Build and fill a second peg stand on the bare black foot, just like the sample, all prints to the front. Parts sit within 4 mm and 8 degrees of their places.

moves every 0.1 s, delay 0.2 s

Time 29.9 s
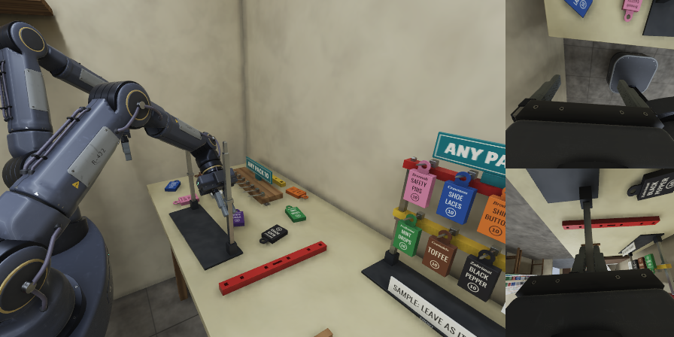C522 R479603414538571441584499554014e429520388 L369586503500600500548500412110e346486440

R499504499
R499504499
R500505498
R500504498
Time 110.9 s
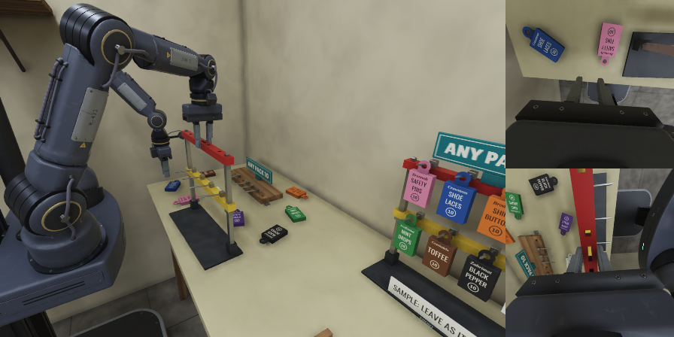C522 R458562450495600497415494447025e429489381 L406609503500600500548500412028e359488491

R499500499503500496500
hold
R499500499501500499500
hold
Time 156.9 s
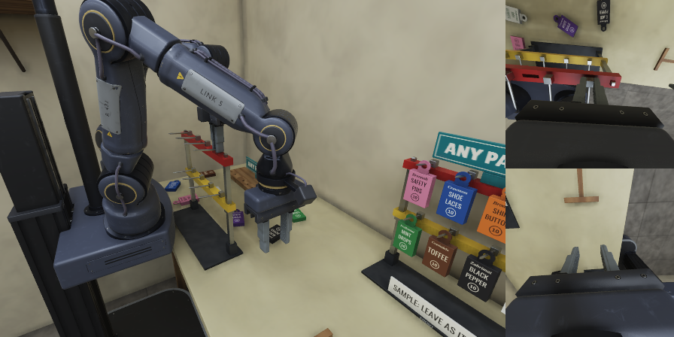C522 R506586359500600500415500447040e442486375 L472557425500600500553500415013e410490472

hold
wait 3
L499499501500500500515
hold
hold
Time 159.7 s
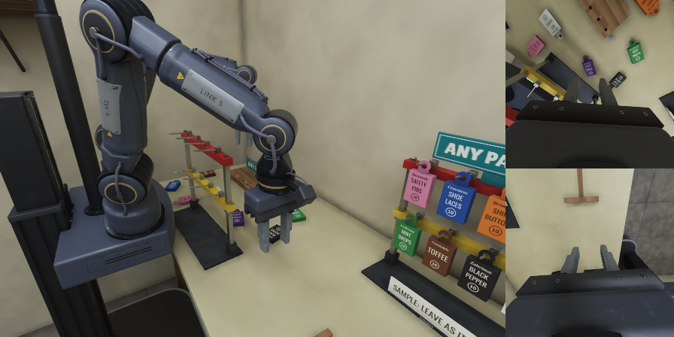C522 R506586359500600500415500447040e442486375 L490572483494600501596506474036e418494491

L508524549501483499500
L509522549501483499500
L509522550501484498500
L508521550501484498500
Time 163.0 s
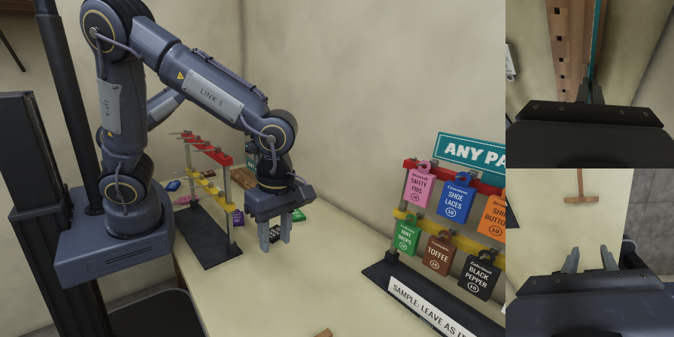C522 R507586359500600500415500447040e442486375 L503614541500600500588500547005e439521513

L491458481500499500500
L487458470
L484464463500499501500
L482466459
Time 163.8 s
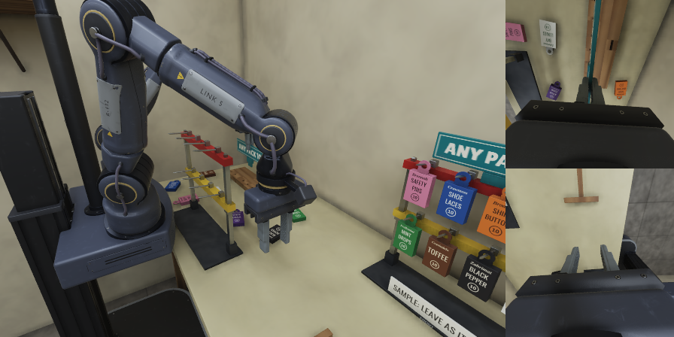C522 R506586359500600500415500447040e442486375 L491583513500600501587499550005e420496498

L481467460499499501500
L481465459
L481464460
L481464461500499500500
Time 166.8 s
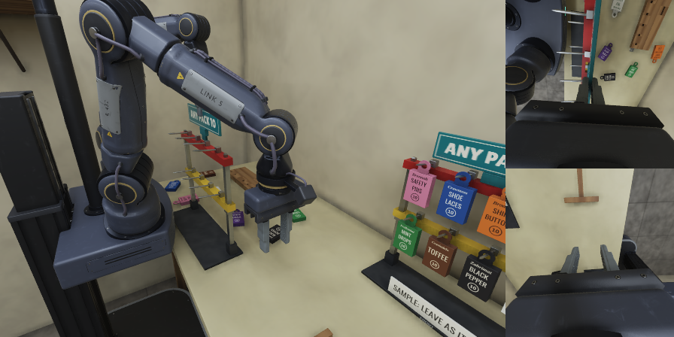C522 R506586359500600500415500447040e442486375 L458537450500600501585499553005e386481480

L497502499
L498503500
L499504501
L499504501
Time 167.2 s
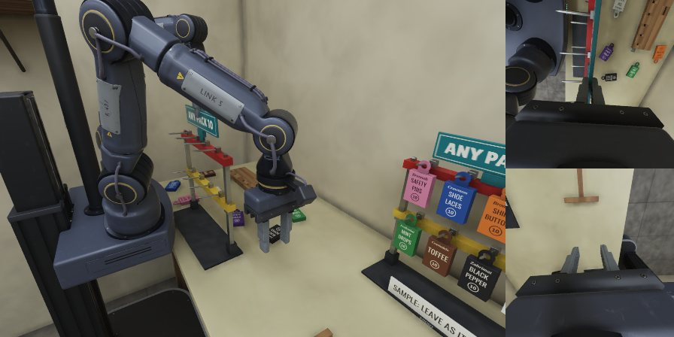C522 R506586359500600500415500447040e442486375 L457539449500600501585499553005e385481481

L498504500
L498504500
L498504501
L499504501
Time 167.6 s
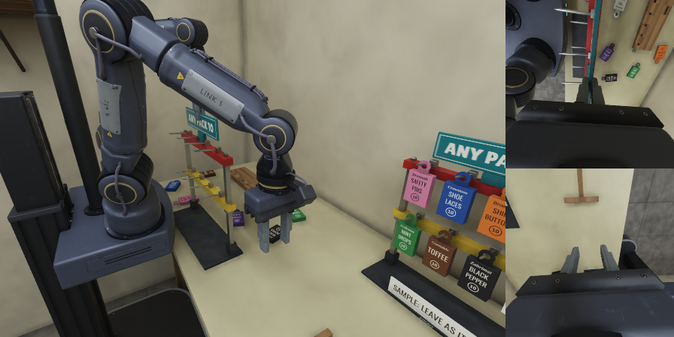C522 R506586359500600500415500447040e442486375 L457541449500600501585499553005e385481481

L499504501
L498504500
L498504500
L498503500
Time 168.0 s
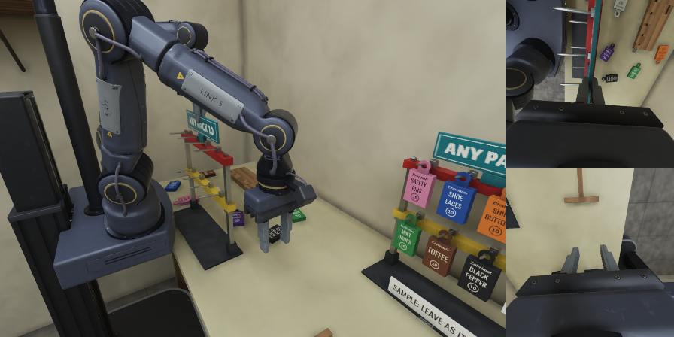C522 R506586359500600500415500447040e442486375 L457543449500600501585499553005e385481481

L499502501
hold
L499499500
L498499500
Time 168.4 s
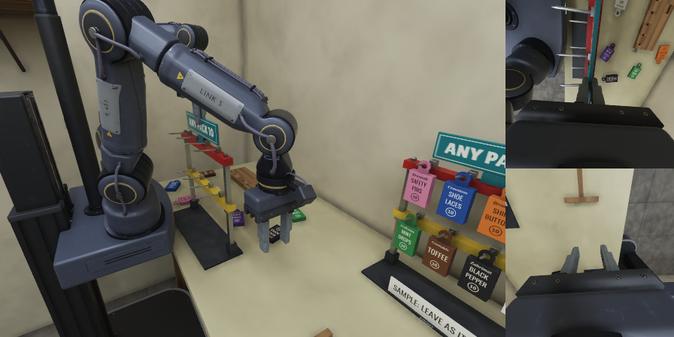C522 R506586359500600500415500447040e442486375 L457544449500600501585499553005e385481481

hold
hold
hold
hold
L499500501500500500519
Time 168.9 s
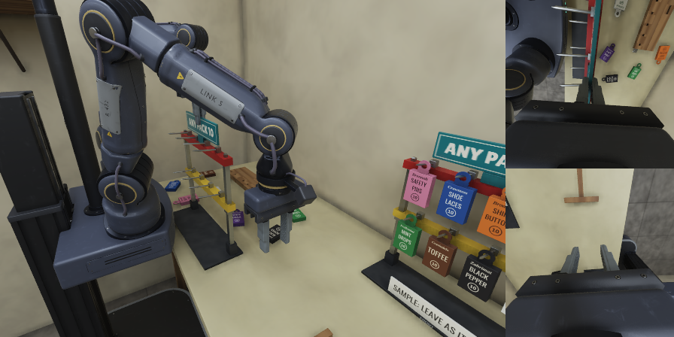C522 R506586359500600500415500447040e442486375 L457543449500600501585499553005e385481481

hold
hold
hold
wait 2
L498486501
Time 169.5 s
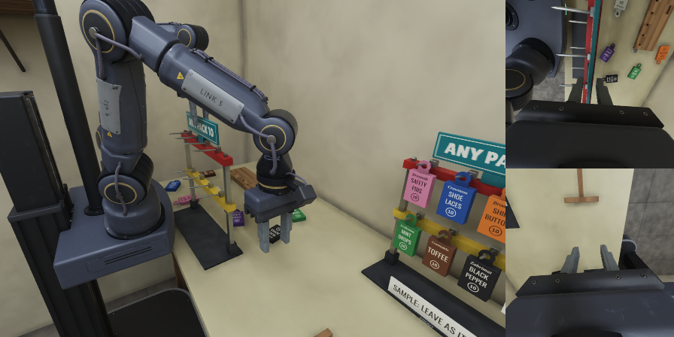C522 R506586359500600500415500447040e442486375 L457544449500600501585499553024e386481480

L499471501500500499500
L502461501500499494500
L506459502500498489540
L518468507500497486540
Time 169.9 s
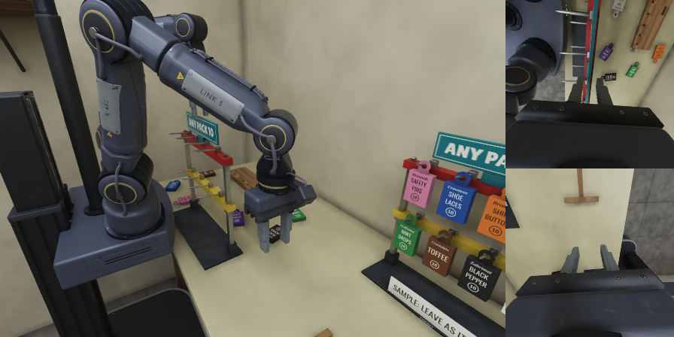C522 R507586359500600500415500447040e442486375 L459531450506600501584494554024e384480481

L532483514501497484540
L540505518501498483540
L542521519500498482540
L539530518499499483540
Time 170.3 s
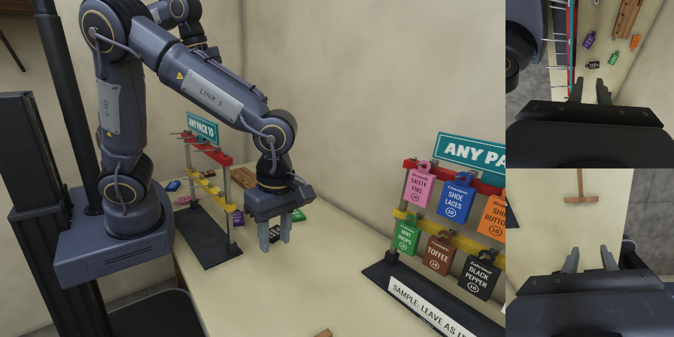C522 R506586359500600500415500447040e442486375 L471526454527596502579477556034e383480482

L538534518500499483528
L536535516500500484500
L535537516499501485500
L533538515499502487500
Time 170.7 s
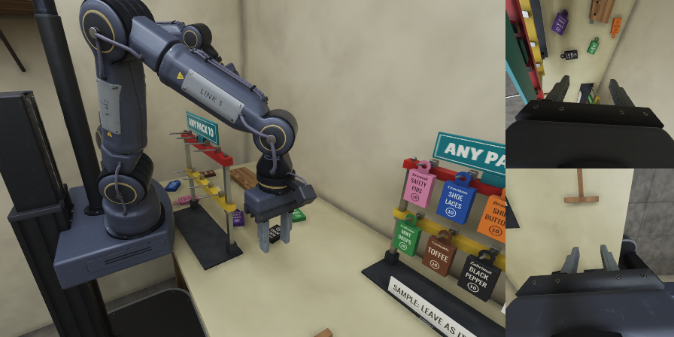C522 R506586359500600500415500447040e442486375 L491542462551586501570458558076e385480483

L532539514498503487500
L531539512498504488500
L530541512498504490500
L529541510497505492500
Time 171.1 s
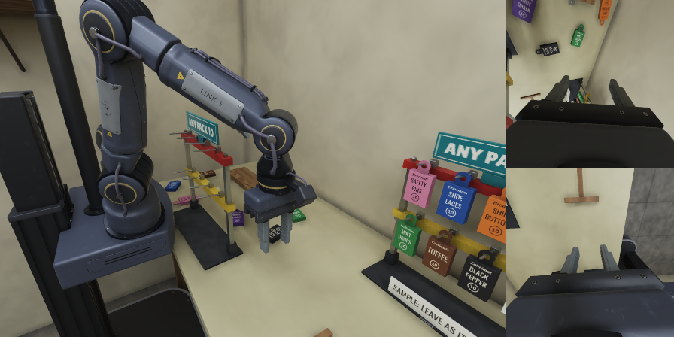C522 R506586359500600500415500447040e442486375 L504557467564577497564448556076e395483483

L528542509496506494500
L527544509495507496500
L526544506495508497500
L525546505494510500500
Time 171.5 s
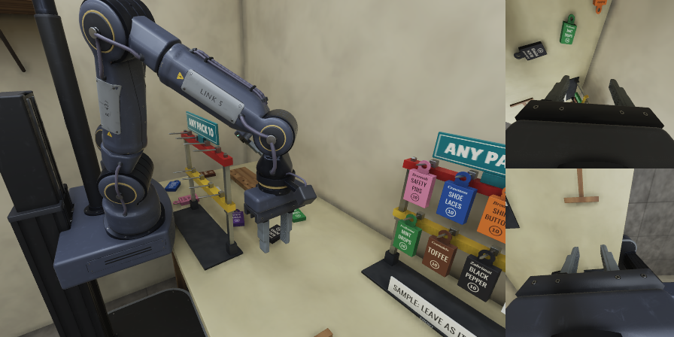C522 R507586359500600500415500447040e442486375 L517575471570571488565446554076e412490490

L523546503492511503500
L521545502491511505500
L519545500490511507500
L516542499489511509500e528566546
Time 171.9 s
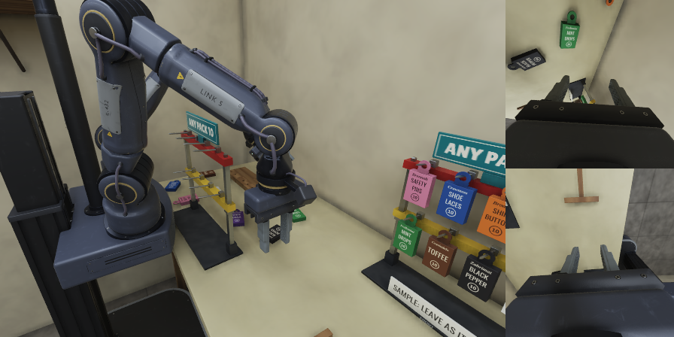C522 R507586359500600500415500447040e442486375 L528595472564571471574454548076e430508510

L512538498488511510500e523566535
L509534498488510511500e520561520
L506531497489510512500
L503528497490509512500
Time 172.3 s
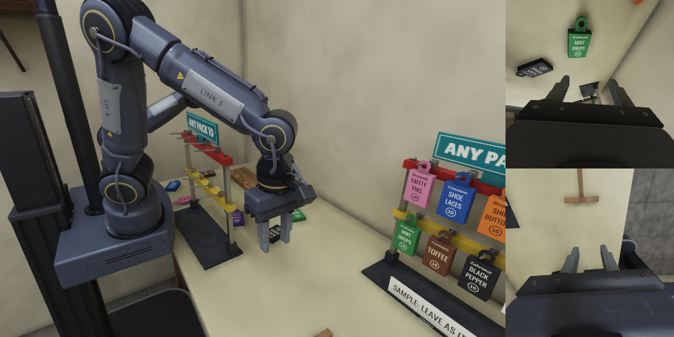C522 R506586359500600500415500447040e442486375 L535612471546573450587474541076e441535524

L501525497490508512500
L499520497491507510500
L498514498493505507500
L498507499497502504500
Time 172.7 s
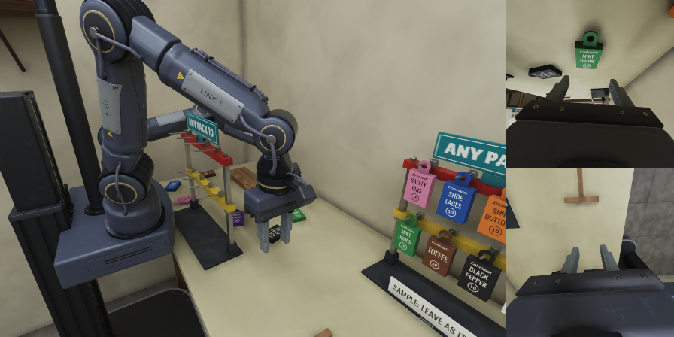C522 R507586359500600500415500447040e442486375 L536624470526572435595495532076e448555520

hold
L498499500500500500500
hold
L499501501
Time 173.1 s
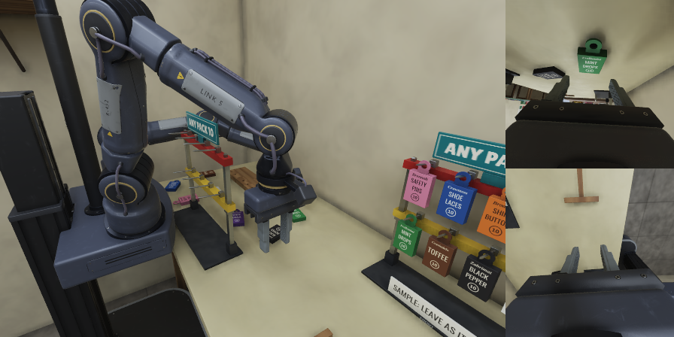C522 R506586359500600500415500447040e442486375 L535626469522571433595500530076e449559518

L499509501
L498519501500501500500
L498523501
L498521500500501500500
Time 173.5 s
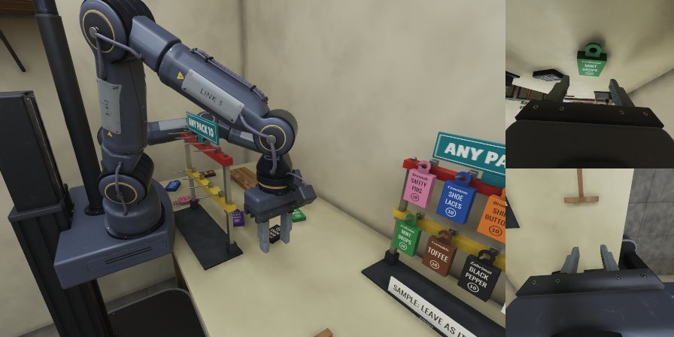C522 R506586359500600500415500447040e442486375 L535632470521571432596500529076e449562517

L499512500
L499503500
hold
L498499501500500500471
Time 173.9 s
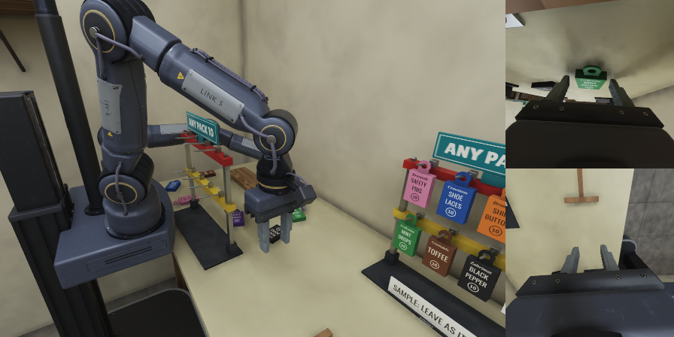C522 R506586359500600500415500447040e442486375 L535636470520571432596500529076e450567515

hold
hold
L499498500
hold
hold
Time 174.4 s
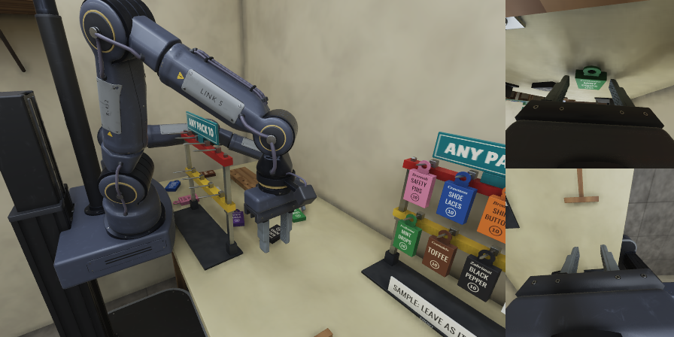C522 R506586359500600500415500447040e442486375 L535636470520571432596500529065e450567515

hold
hold
L499499500500500500495
hold
hold
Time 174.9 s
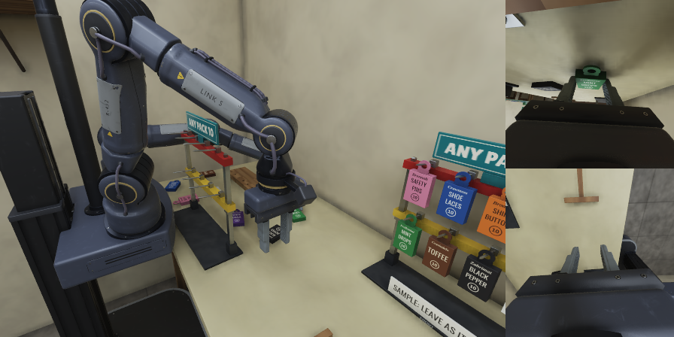C522 R506586359500600500415500447040e442486375 L535636470520571432596500529050e450567515

hold
L498486501501501499500
L495471503502502498500
L486464511505504497500
L475466520507507496500
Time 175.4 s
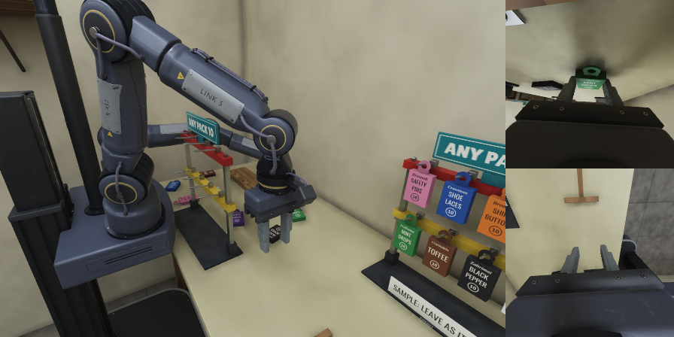C522 R507586359500600500415500447040e442486375 L535632470520571433596499528050e449561517

L466472528509508496500e477459532
L461480532509508496500
L459486533509508496500
L457490534510508496500
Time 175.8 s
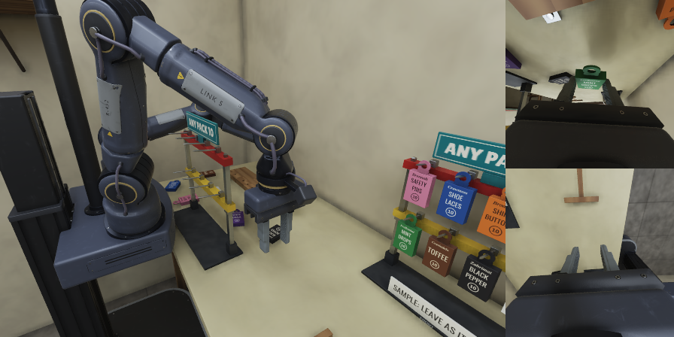C522 R506586359500600500415500447040e442486375 L524619479519577440598490518050e440543531

L458492534510508496500
L457493536511508496500
L457495535511507496500
L457495535511507496500e464476515
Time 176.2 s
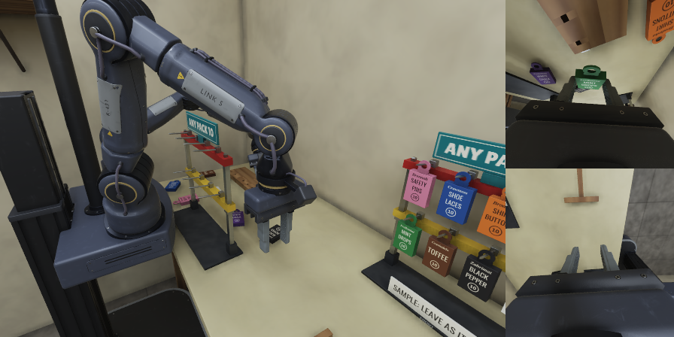C522 R506586359500600500415500447040e442486375 L505615496518585451598481503050e426528541

L458496535510507496500
L458496535511507496500
L458496535511506497500
L459496534511506497500
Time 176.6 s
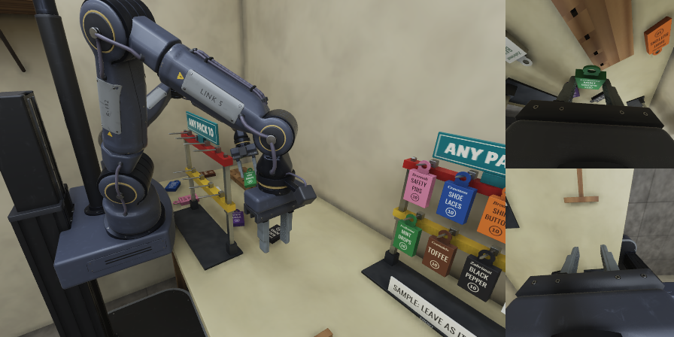C522 R506586359500600500415500447040e442486375 L486613512520591464596474489050e409517546

L459496535511506497500
L459495534511506497500
L458493535511505497500e462482497
L459493534511505497500
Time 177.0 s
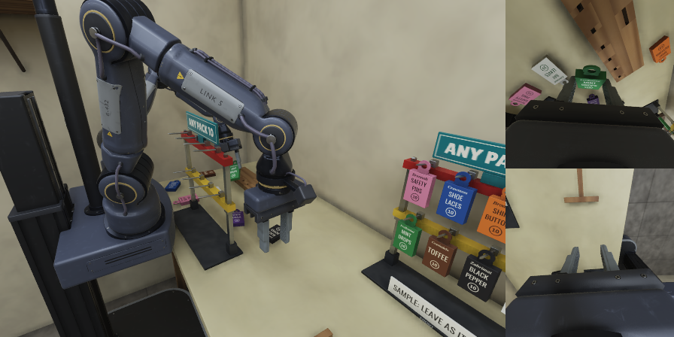C522 R506586359500600500415500447040e442486375 L471612526522594475594472478050e394508546

L466493529509504498500
L475494521507503499500
L486496511504502499500
hold
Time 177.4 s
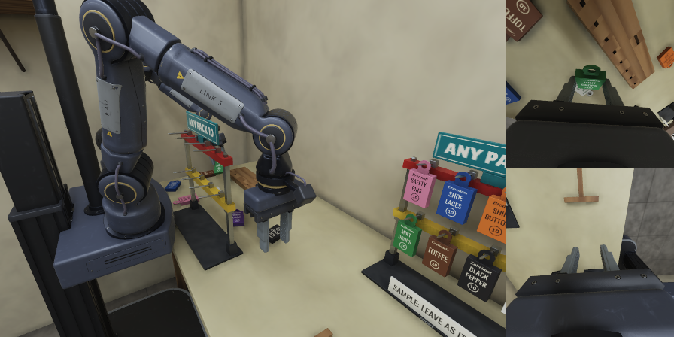C522 R506586359500600500415500447040e442486375 L456609540525596488590472468050e380501543

L500499500
hold
hold
hold
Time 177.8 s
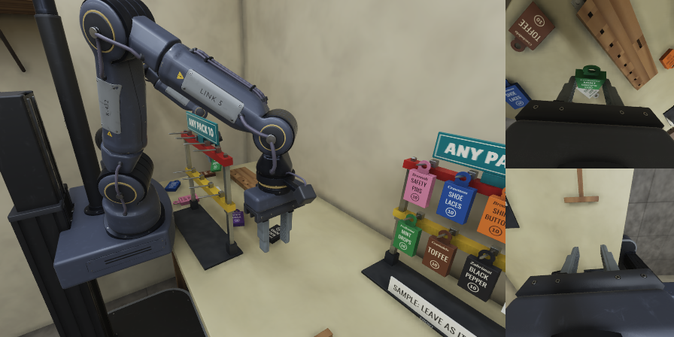C522 R506586359500600500415500447040e442486375 L454608542526596490590472466050e379501543

B497501500
B489502500
B476504500
B464507500
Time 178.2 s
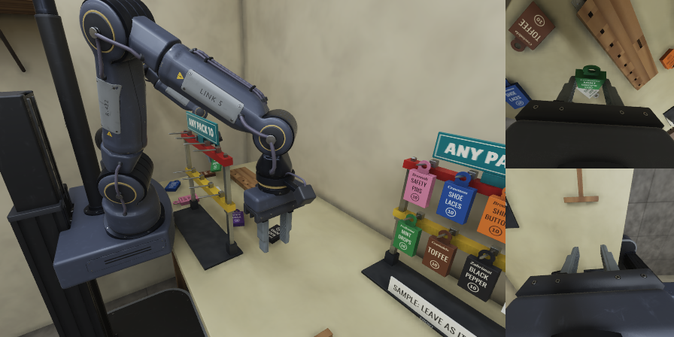C522 R504586358500600500415500447040e440486374 L451609541525596489590472466050e377501542

B454509501
B447511501
B441512501
B439512500
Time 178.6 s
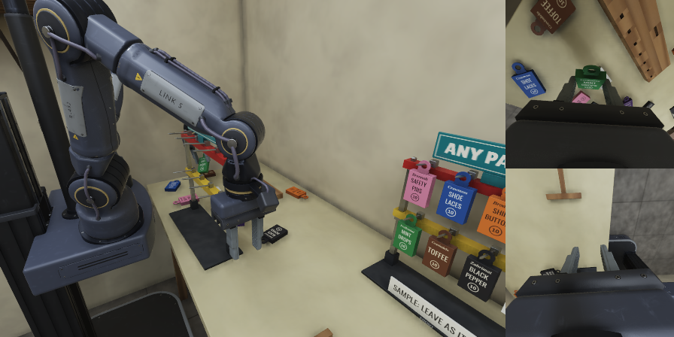C522 R486586353500600500415500447040e421486368 L433608535526596490590472466050e358501536

B439511500
B441511501
B447510501
B456509500
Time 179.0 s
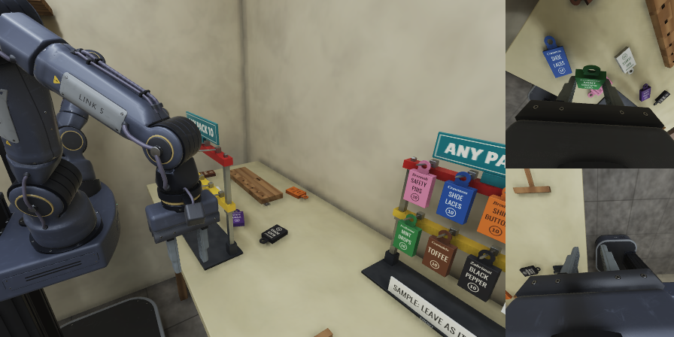C522 R457586344500600500415500447040e396486360 L404608526526596490590472466050e333501528

B465507500
B477505500
B489502500
hold
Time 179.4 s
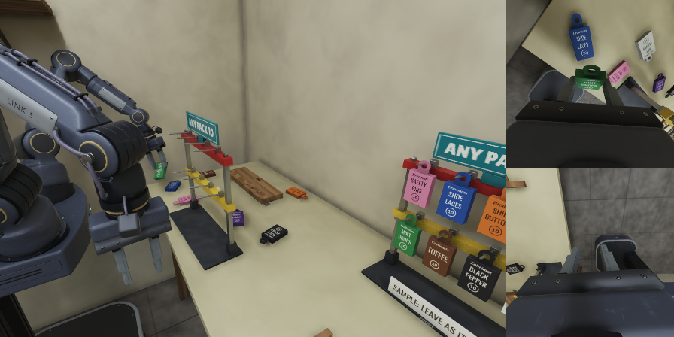C522 R445586340500600500415501447040e381486356 L391608522526596490590472466050e318501524

hold
hold
hold
L504498490504503500500
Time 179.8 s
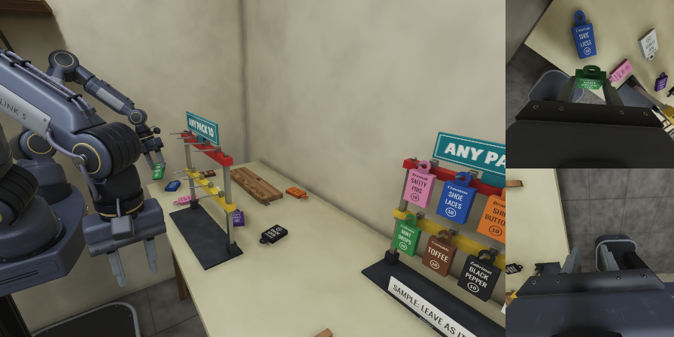C522 R445586340500600500415500447040e380486355 L392608522526596490590472466050e317501523

L511498480509506500500
L518499473513509499500
L522500470514510499500
L523501468514510498500
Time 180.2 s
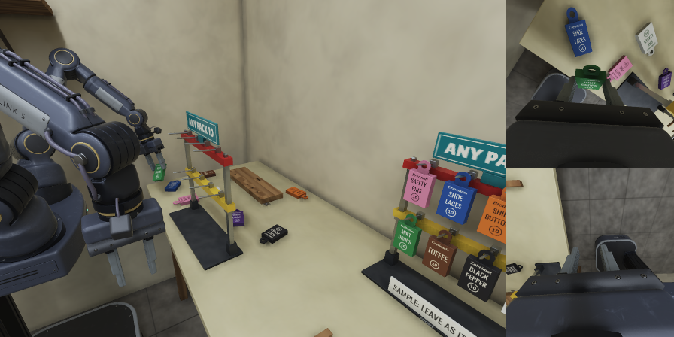C522 R445586340500600500415500447040e380486355 L396608515526597499587476456050e324498518

L524501466514511497500
L522500464514511497500e533495472
L520499462514510496500e531496470
L518496460514510494500e528496467
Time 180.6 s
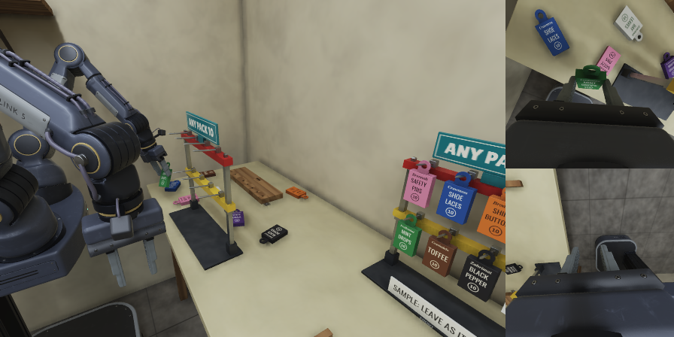C522 R445586340500600500415500447040e380486355 L408609498531593516576486436050e338495507

L516494458514510494500e525497466
L513491456513510493500
L511488455513510492500
L510484452513509491500
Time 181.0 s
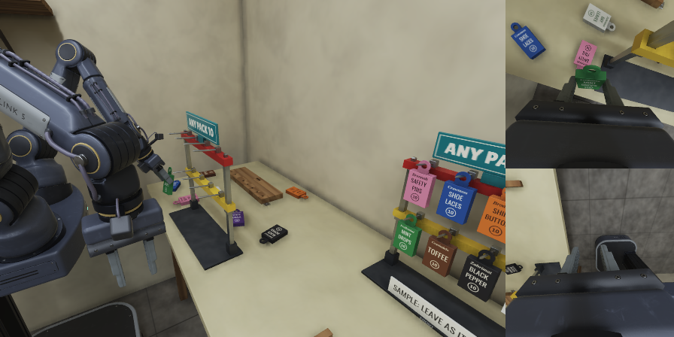C522 R445586339500600500415500447040e380486355 L414606479544585529564493423050e349494492

L510483455512508491500
L514486467510507491500
L516490481508505493500
L510495493
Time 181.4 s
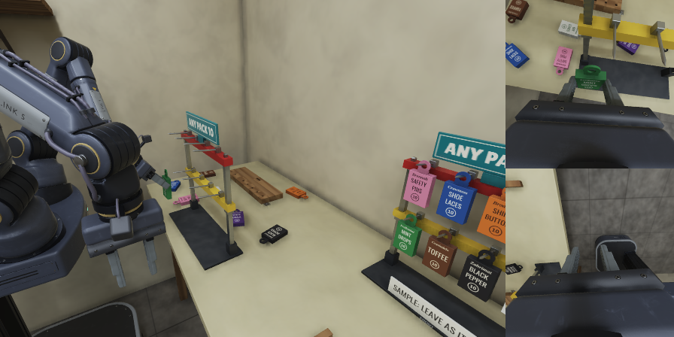C522 R445586339500600500415500447040e380486355 L419600463557574536555498416050e355494477

L503498498501501499500
hold
hold
hold
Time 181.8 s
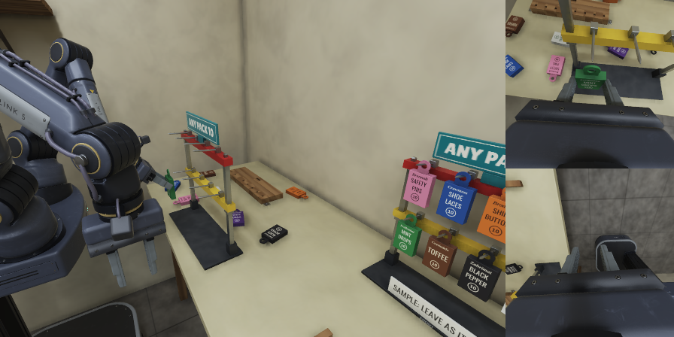C522 R445586339500600500415500447040e380486355 L422599461560571537553500415050e356494474

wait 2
L498500502
hold
L499499501
L499499500
hold
